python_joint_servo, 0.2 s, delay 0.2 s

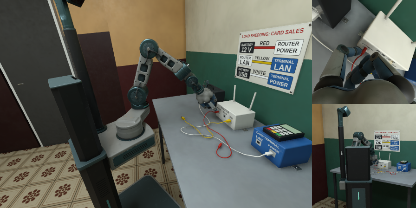R joints -35 77 14 124 -12 5 90, 587 -171 89, 57 -24 -78, -57 -81 -16, 28, tips 0 -23 157, -22 0 96, 0 24 157, 16 0 128. Torso joints 547. Base. Camera -195 -624 497, 54 75 -39, 78 -61 -10
arm.servo_j([-0.602, 1.346, 0.245, 2.173, -0.208, 0.081, 1.578])
arm.gripper.move(0.028)
arm.move_thumb(0.000, -0.023, 0.157)
arm.move_index(-0.022, 0.000, 0.096)
arm.move_middle(0.000, 0.024, 0.157)
arm.move_ring(0.016, 0.000, 0.128)
torso.move(0.547)
base.move(0.000, 0.000, 0.000)

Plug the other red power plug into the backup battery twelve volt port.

arm.servo_j([-0.364, 1.429, 0.177, 2.117, -0.466, 0.495, 1.247])
arm.move_thumb(0.000, -0.023, 0.158)
arm.move_index(-0.023, 0.000, 0.097)
arm.move_middle(0.000, 0.025, 0.157)
arm.move_ring(0.018, 0.000, 0.125)
